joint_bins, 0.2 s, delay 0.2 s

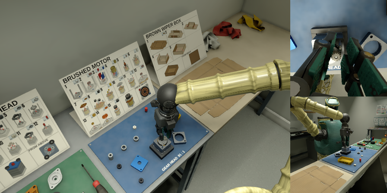R joints 151 38 44 125 -52 -67 63, 553 -140 95, 1 1 -100, -4 -100 -1, 20. Torso joints 448. Camera 113 147 890, 61 -28 -74, -40 -92 1

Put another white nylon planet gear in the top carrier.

127 124 132 119 133 123 127 61 128
